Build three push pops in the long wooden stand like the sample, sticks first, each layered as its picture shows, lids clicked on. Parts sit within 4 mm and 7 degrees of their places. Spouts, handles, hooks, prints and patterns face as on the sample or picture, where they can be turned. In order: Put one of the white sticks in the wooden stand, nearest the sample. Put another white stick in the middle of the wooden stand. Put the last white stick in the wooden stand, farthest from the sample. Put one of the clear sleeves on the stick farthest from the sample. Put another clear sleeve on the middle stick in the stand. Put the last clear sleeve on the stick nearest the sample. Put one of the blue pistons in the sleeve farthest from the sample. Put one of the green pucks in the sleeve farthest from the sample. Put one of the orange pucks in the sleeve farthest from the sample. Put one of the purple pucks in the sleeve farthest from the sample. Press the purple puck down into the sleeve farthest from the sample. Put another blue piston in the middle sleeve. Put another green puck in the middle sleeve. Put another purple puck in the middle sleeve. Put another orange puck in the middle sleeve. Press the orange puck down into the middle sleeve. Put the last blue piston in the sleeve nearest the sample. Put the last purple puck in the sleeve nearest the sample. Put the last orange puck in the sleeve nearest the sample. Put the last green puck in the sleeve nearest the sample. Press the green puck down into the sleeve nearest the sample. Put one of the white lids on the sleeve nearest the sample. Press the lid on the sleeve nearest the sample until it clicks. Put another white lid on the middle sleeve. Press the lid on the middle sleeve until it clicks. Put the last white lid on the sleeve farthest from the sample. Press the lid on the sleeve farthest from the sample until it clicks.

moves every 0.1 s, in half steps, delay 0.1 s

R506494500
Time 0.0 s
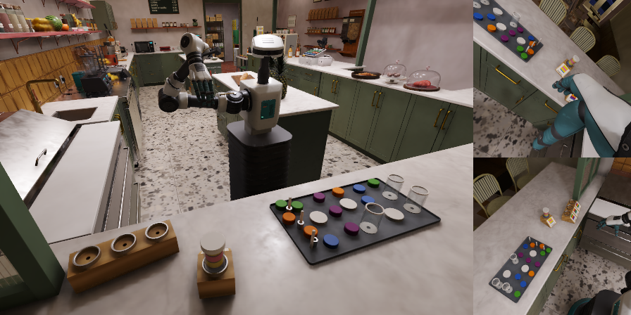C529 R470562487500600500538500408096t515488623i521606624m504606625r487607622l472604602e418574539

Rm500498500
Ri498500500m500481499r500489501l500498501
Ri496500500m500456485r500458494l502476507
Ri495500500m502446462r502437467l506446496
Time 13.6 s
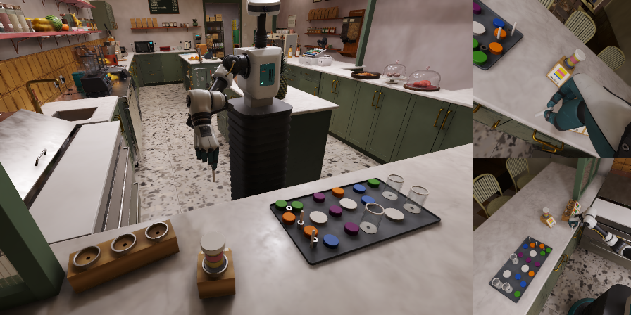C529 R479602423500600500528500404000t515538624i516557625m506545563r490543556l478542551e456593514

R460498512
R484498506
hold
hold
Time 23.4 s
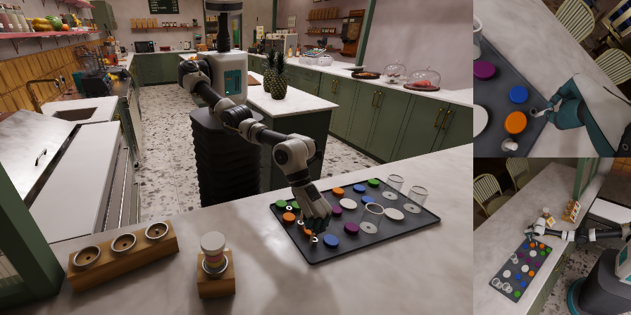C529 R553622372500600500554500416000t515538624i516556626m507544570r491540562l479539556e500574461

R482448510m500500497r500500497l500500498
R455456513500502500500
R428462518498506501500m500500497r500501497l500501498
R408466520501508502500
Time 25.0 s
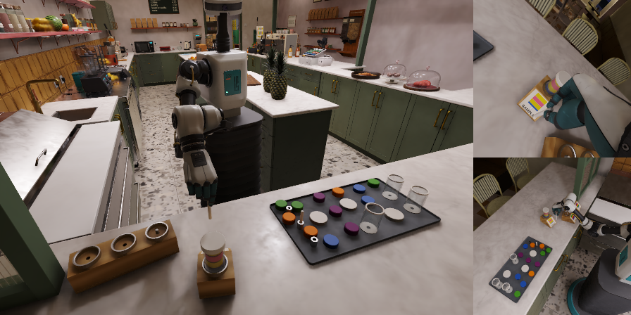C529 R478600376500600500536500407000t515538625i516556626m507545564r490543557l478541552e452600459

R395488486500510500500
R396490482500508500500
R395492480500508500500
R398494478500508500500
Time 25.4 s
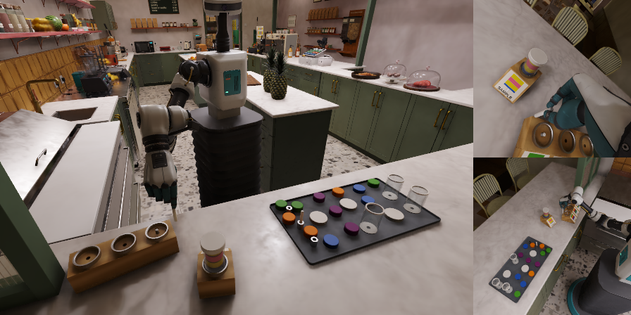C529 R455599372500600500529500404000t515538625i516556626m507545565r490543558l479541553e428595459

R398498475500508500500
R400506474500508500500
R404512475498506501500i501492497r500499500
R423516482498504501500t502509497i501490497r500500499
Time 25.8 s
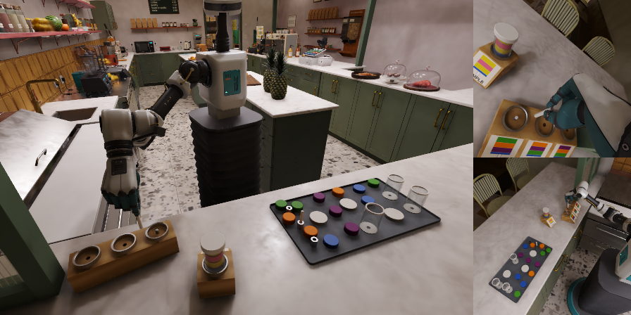C529 R432600367500600500524500403000t515538625i516556626m507545565r490543558l479541553e410586460

R447518491t502510497m500500499l500500499
R473512497t502511497i502489497m500500498r499501498
Ri502489496
Rt501507498i501492497r500500499
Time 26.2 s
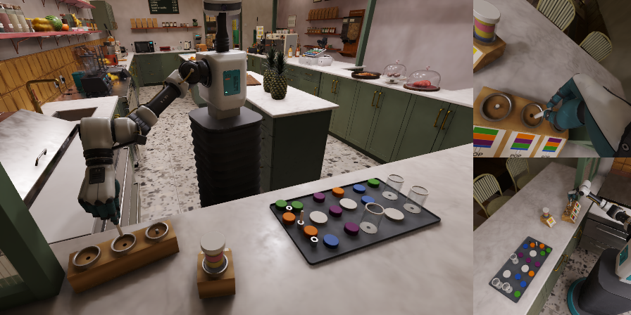C529 R422604364500600500523500403000t516538625i516556626m507545564r490543557l478541552e403582463

R503496503t501505498i500495498m500500501r500499501l500500501
Ri501495498m500499503r500499502l501499502
Rr500499502
R501504502m500500502r500500502
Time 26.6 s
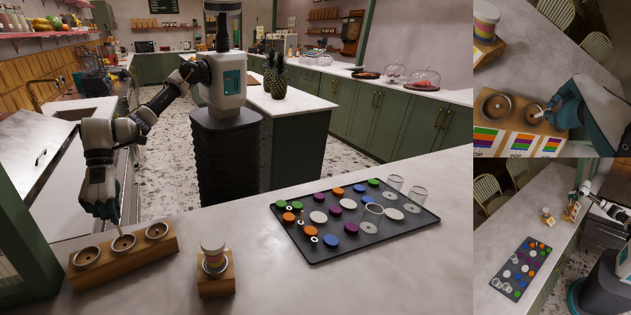C529 R422604364500600500523500403000t516538624i516556626m507544565r490542558l478541553e403582463

R504522499
R506532498
R504530499
R501524502
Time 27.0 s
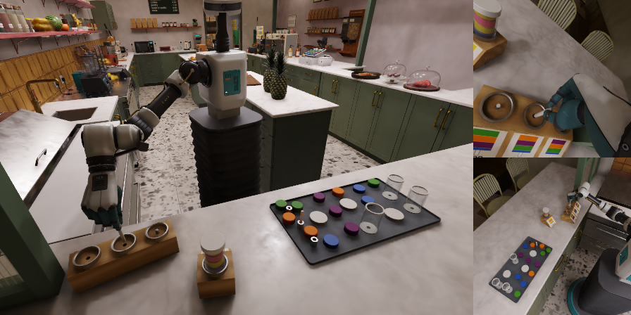C529 R423608364500600500523500403000t516538624i516557626m507544567r490542559l479540554e405584463

R503524503
R501528504
R500538506
R498544504
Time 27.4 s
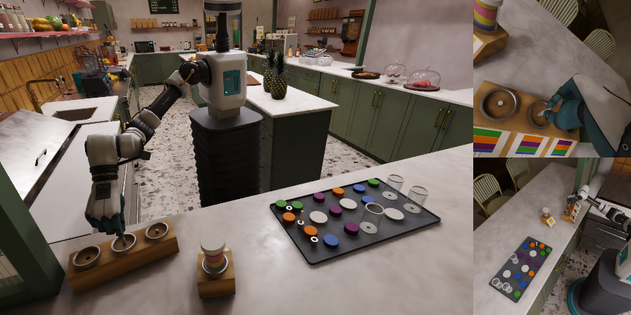C529 R423615363500600500523500403000t516538624i516557626m507544567r490542559l479540554e405586464

R498540504m500500501r500499501l500500501
R501528504
R501512504
hold
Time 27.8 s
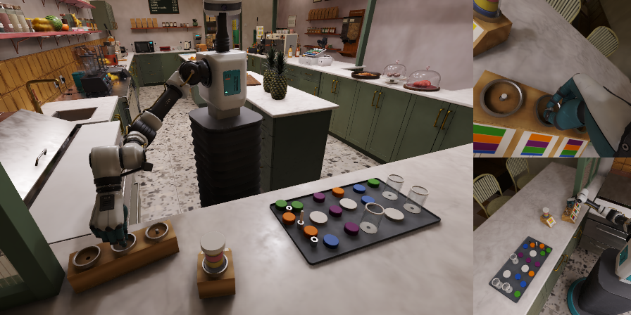C529 R423624364500600500523500403000t516538624i516557626m507544567r490541560l478540554e406589466

hold
Rt501504499
Rt500502500i500498500
Rt500499500i500501500
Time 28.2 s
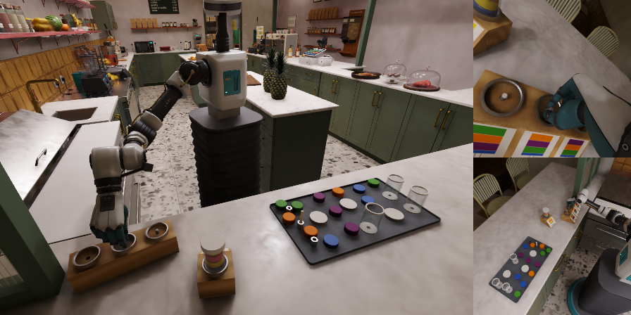C529 R423624364500600500523500403000t516537624i516557626m507544568r490541560l478540555e406590466

Rt500497500i500503500
Rt500495499i500505499
Rt500493500i499507499m500500502r500500502l500500502
Ri499505500r500499503
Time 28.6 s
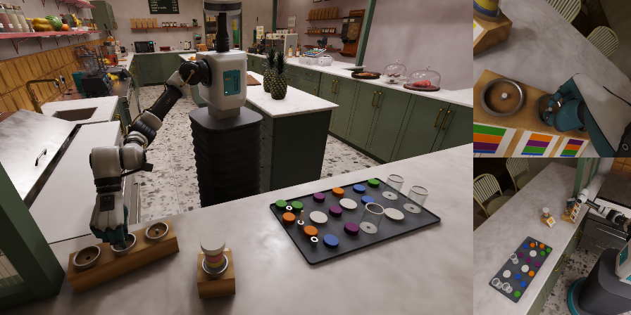C529 R423624364500600500523500403004t516534624i516561625m507544568r490541560l478540555e406590466

Ri499502500m499500502r500499504
R503494503m499500502l500500502
R503478503t499498500m500500502r500500502
R505460503m500500502
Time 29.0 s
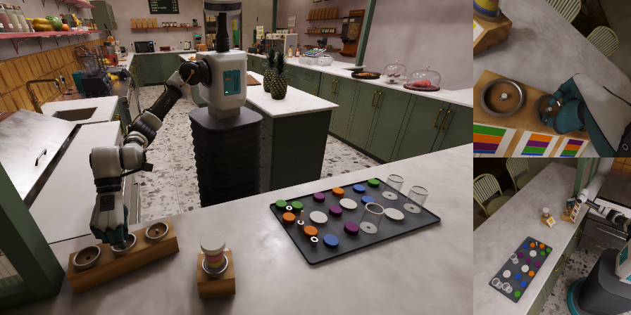C529 R423624364500600500523500403009t515531624i515564625m506544571r490540565l478540557e406590466

R522454507500496500500m500500502r500500501l501500501
R546462513500488500500m500500502
R574472520500480500500t500501500
R595478523500476500500m500500502l500499501
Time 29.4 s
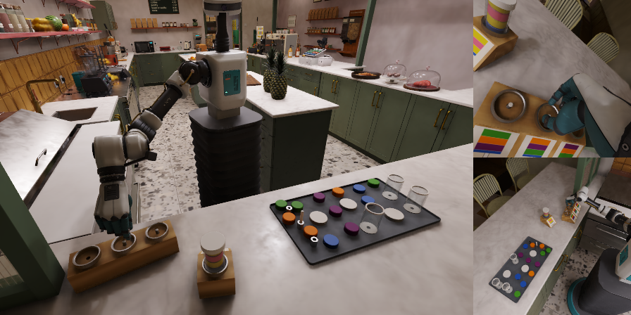C529 R427616365500600500526500404010t515529624i515564625m506544573r490540566l479540559e406588465

R605484525500474500500
R609490527500472500500
R609492527500472500500
R609494527500472500500
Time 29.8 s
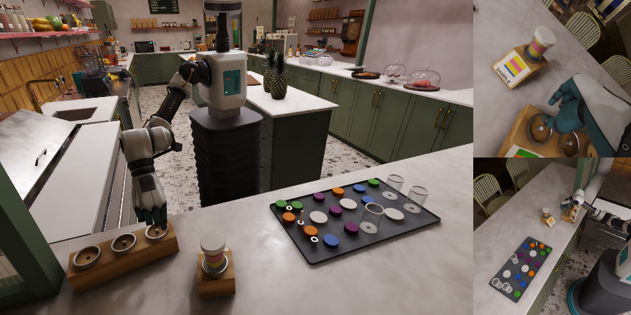C529 R452613370500600500547500412009t515530624i515564625m506544574r490540566l478539559e417594463

R609496527500472500500
R609496527500472500500
R609496527500472500500
R606498527500472500500
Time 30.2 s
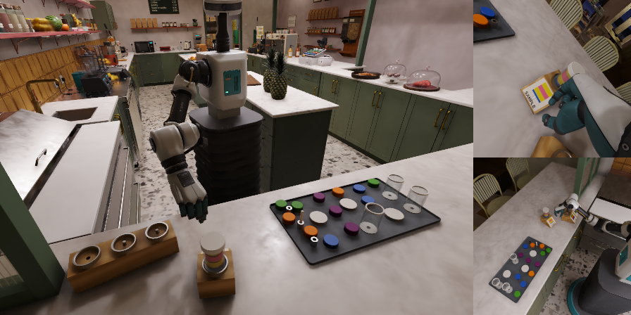C529 R472613375500600500562500422009t515530624i515564625m506544575r490540566l478539559e436600461

R607500525500472500500
R607498525500474500500
R607498528500474500500
R607500528500474500500
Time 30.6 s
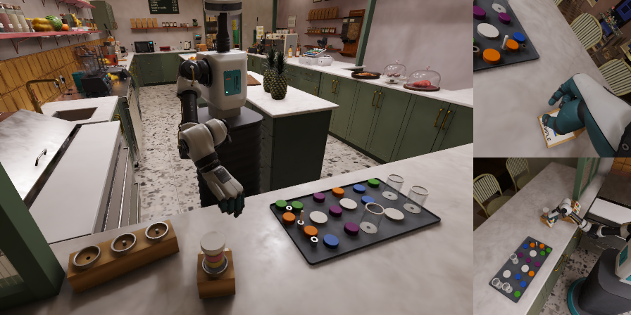C529 R498613380499600500578500438009t515530624i515564625m506544575r490540566l478539559e456602461

R606502527500474500500
R609502527499474498500
R607500528499476498500
R606502527500478500500
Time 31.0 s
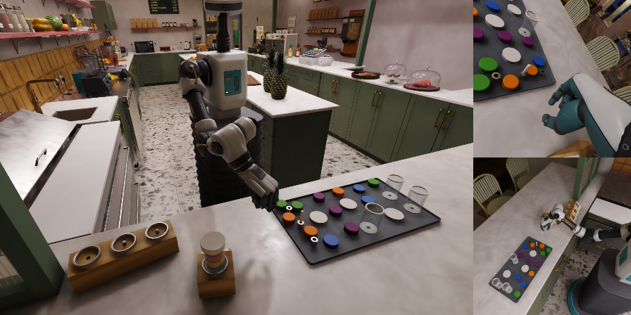C529 R519614385500600500588500452009t515530624i515564625m506544575r490540566l478539559e474599463

R605504525500480500500
R600504526500482500500
R582504521499486498500
R560502517499492498500
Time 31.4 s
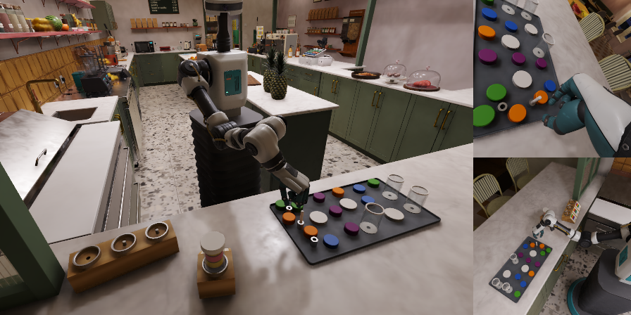C529 R544616391499600500595501468009t515530624i515564625m506544575r490540566l478539559e489592465

R532500512
R511498506
hold
hold
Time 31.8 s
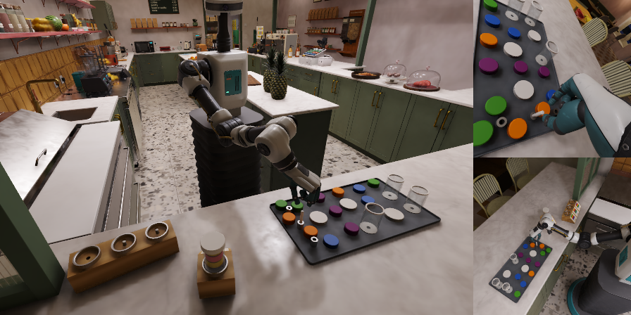C529 R550617392500600500595500470009t515530624i515564625m506544575r490540566l478539559e494589466

hold
hold
R501514502
R501534502
R500540503
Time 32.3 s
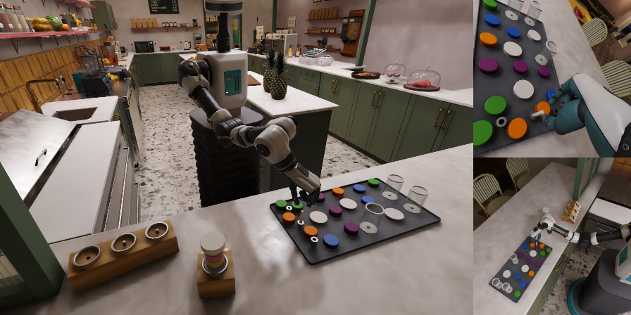C529 R550618392500600500595500470009t515530624i515564625m506544575r490540566l478539559e494589466

R500534503
R500520503
R500504503
hold
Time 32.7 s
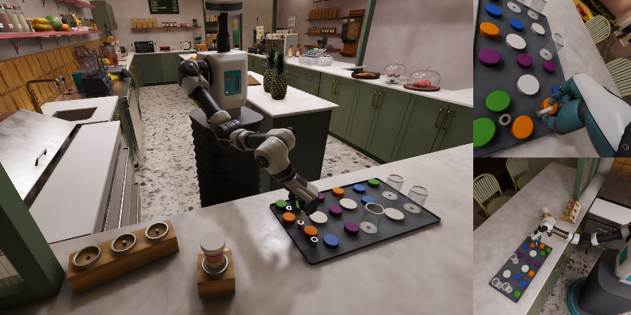C529 R550626392500600500595500470009t515530624i515564625m506544575r490540566l478539559e493591467

hold
Rt500504500i500495500
hold
Rt500504500i501495500
Rt500504500i501495500
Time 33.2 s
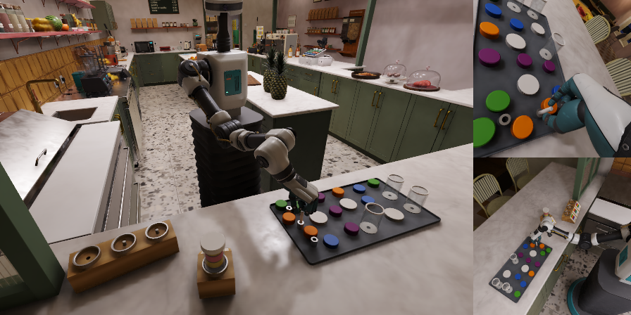C529 R550626392500600500595500470005t515533624i515561625m506544575r490540566l478539559e493591467

Rt500504500i501495500
Rt500504500i500495500
Rt500502499i500498499
Rt501506498i501494497m500500498r500500499l501500499
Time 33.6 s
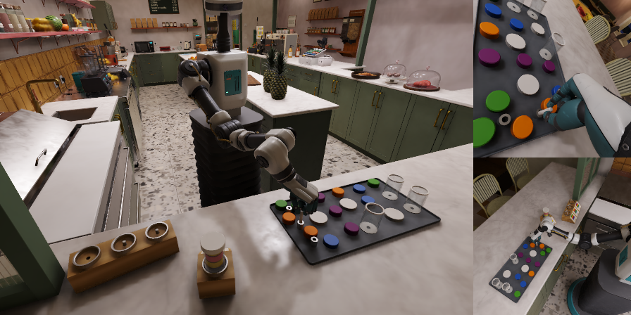C529 R550626392500600500595500470000t515536625i516557626m506544575r490540566l478539559e493591467

Rt501510496i502490496m500500497r500500497l501500497
Rm500500497
R500492503t501509497m500500497r500500497l501500497
R501472504m500500497r500500497
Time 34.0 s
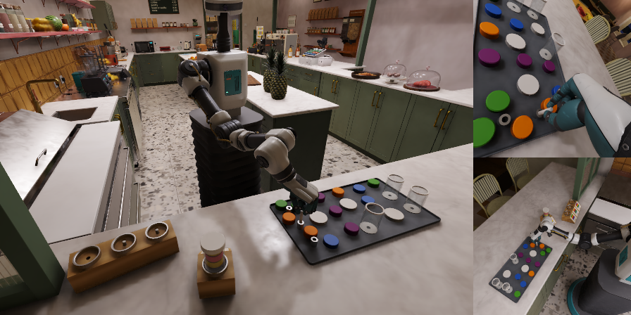C529 R550626392500600500595500470000t515537624i516556625m506544572r490540563l479539557e493591467

R500450503m500500497r500500497l500500498
R492442499500502500500
R476448497500506500500m500500497r500500497l500500498
R448456490500514500500
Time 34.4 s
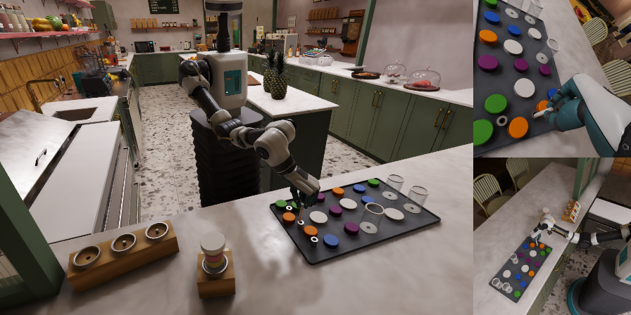C529 R549618392500600500595500469000t515537624i517555625m506544568r490540560l479539554e493589466

R420462482501520502500m500500497r500501498l500501498
R402468477501524502500
R395470475500528500500m500500497r500501499l500501499
R394476476500528500500
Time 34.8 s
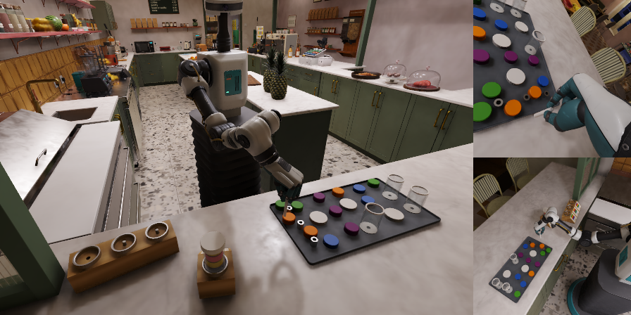C529 R533610388500600500590500457000t515537624i517555625m507544565r490540558l479540552e485593464

R395478475500528500500m500501498r499501499l500501499
R393478475500528500500
R393480475501528502500
R393480475501528502500r500502499
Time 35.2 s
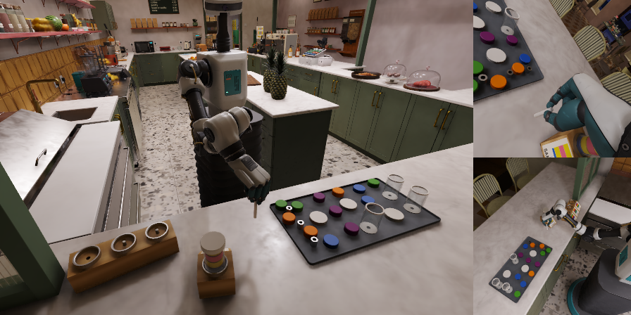C529 R510606382500600500579500439000t515537624i517555625m507545563r490541557l478541551e470597460

R395482475500528500500
R393482475500528500500
R395484475500528500500
R391484473498528501500
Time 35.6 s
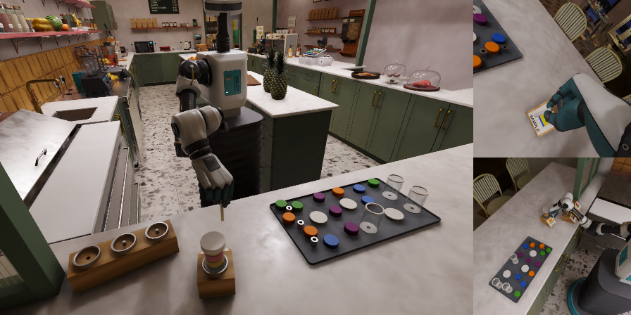C529 R487602376500600500564500423000t515537624i517555625m507545562r490543556l478541551e452597457

R393486475498528501500
R393486475500528500500
R393488475500528500500
R391490473500526500500
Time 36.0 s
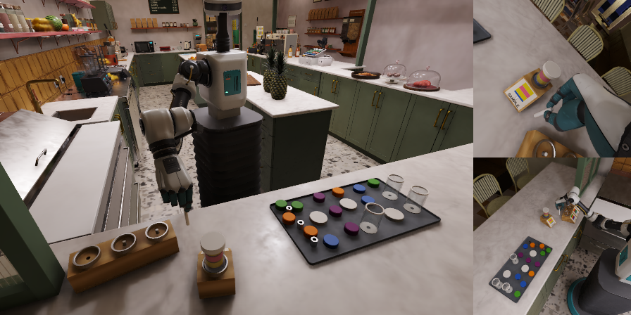C529 R463600369500600500547500412000t515537624i517555625m507545562r490543556l478541551e433594456

R391492473498526501500
R393492475498526501500
R395494475500526500500
R393496475500524500500
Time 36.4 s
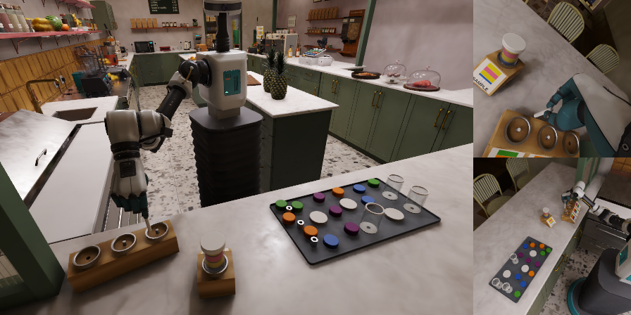C529 R439599363500600500528500404000t515537624i517555625m507545562r490543556l478541551e418587456

R394500473498522501500t503509498
R395506475498522501500
R402512477500518500500
R420518482498512501500
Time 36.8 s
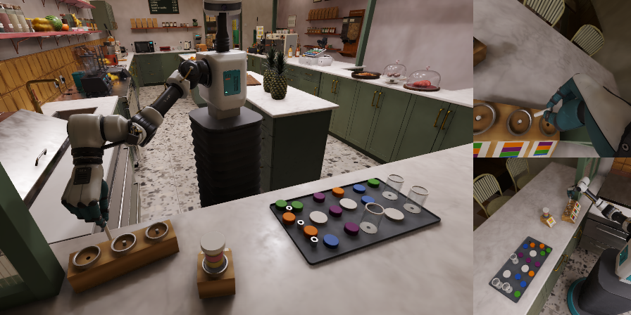C529 R419600358500600500513500401000t516537624i517555625m507545562r490543556l478541551e411580456

R445518489498508501500
R473510497
hold
hold
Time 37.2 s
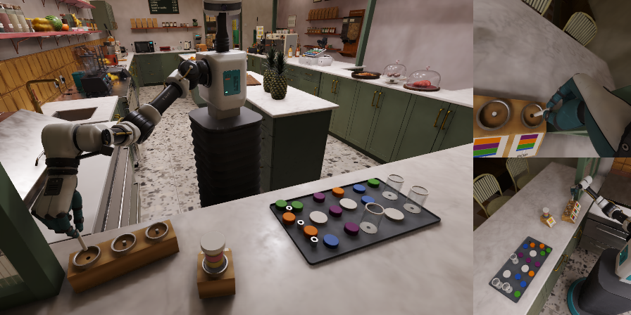C529 R403604354501600500505500400000t516537624i517556625m507545562r490543556l478541551e410577455

hold
hold
hold
R501514502
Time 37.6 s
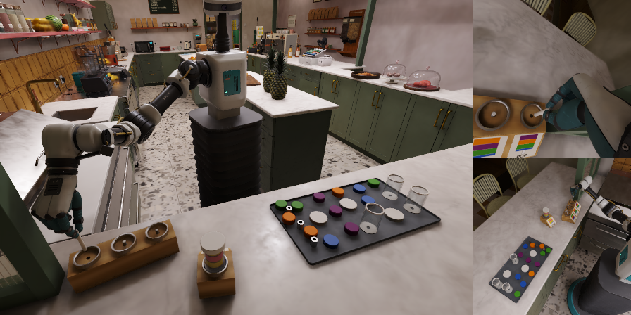C529 R403604354500600500505500400000t516537624i517556625m507545562r490543556l478541551e410577455

R502530499
R501532502
R500524503t501509497
R501522504
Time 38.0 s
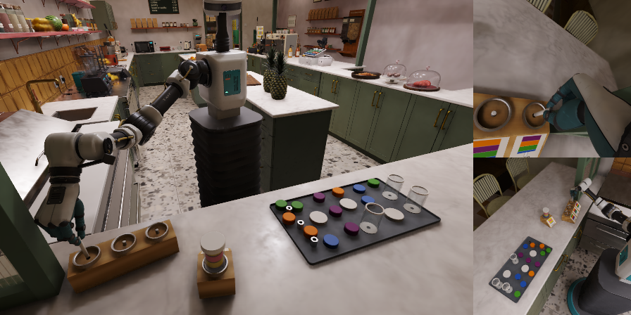C529 R403609353500600500505500400000t516537624i517556625m507545562r490543556l478541551e411579455

R503524503
R501534504
R501542504
R502542506
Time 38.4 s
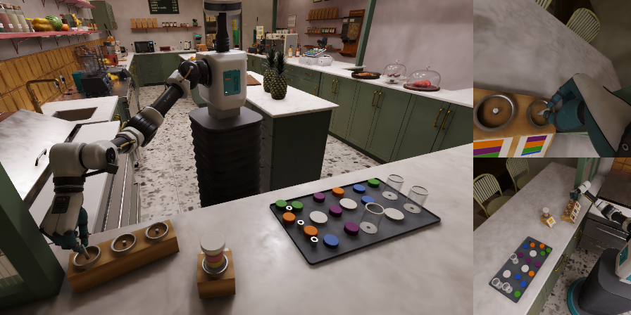C529 R403616353500600500505500400000t516537624i517556625m507545562r490543556l478541551e412581456

R502534506
R501518504
R501502504
hold
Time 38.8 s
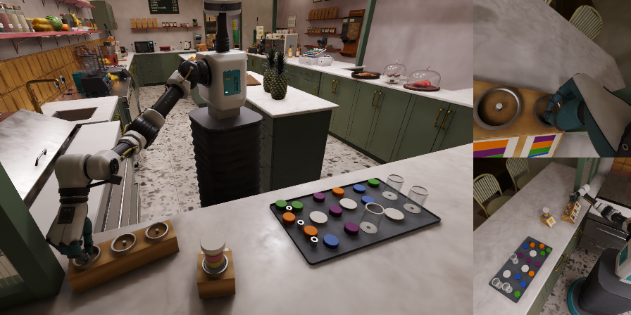C529 R403624353500600500505500400000t516537624i517556625m507545562r490543556l478541551e413583457

hold
Rt501507498i501493498
Rt500502499i500498499
Rt500499500i500501500
Rt500497500i500503500
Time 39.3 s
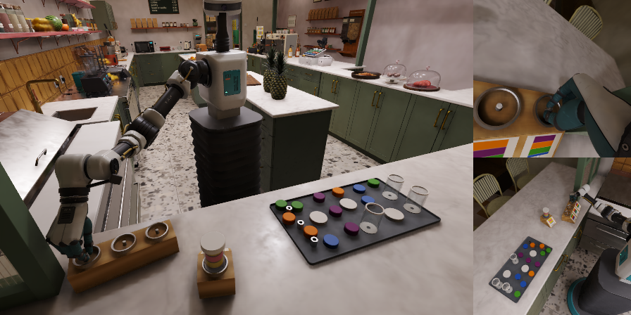C529 R403624353500600500505500400000t515537624i517556626m507545562r490543556l478541551e413583457

Rt500495500i499505500
Rt500494500i499507500m500499505r500498503l500500503
Rt500496500i499505500m500499504r500498506l500499503
Rm500499507r500500505l501498506
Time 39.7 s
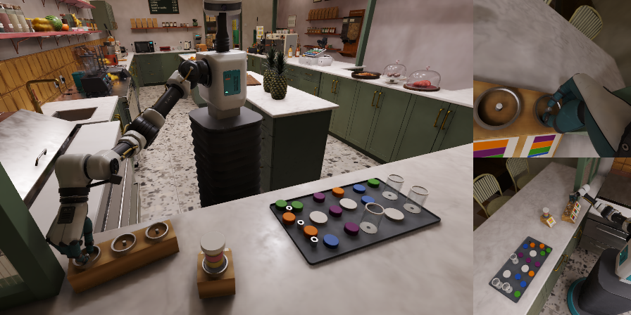C529 R403624353500600500505500400005t515533624i516560625m507545563r490543556l478541551e413583457

R501492504m500501504r500500502
R503472503m499501504r500500502l500500503
R504446502m500500502r500500502l500500502
R513420499m500500502r500500502
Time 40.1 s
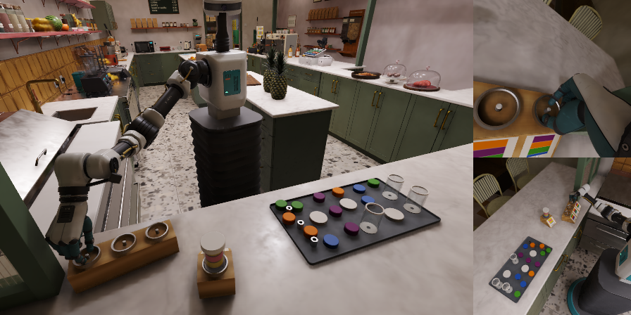C529 R403622353500600500505500400010t515530624i515564625m506545570r490541562l478540557e413583457

R522404494m500500502r500500502
R529398491l501500501
R532404488
R529428491m500499501r500499501
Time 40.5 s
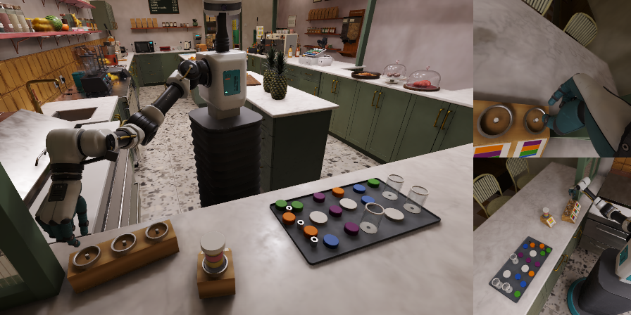C529 R407604351500600500505500400010t515530624i515564625m506545573r490541565l479539559e415577452

R522456494
R511480498m500499501r500499501
R504490502
hold
